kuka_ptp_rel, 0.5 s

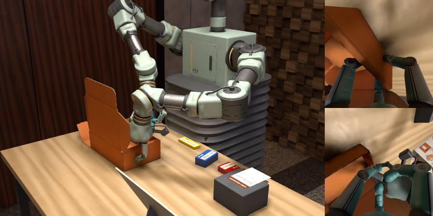R joints 122 0 -133 114 -133 23 -83, 455 118 120, 28 50 -82, 67 51 54, 10, tips 0 0 147, 17 9 108, -16 10 108. L joints 79 36 -86 96 111 -89 -3, 531 120 41, 6 -25 -97, -1 97 -25, 14, tips 0 18 144, 12 -9 142, -9 -7 142. Torso joints 296. Base. Camera 1166 1147 657, -56 -76 -34, -80 60 -1

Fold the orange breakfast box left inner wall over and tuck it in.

R: PTP_REL {A1 -5.31, A2 1.20, A3 1.55, A4 -0.52, A5 -4.02, A6 4.52, A7 -2.12}
R: GRIP(9.7)
L: GRIP(0.1)
L: SET_index({index_x -2.1, index_y 3.5, index_z -0.8})
L: SET_middle({middle_x 2.0, middle_y -0.9, middle_z -0.8})
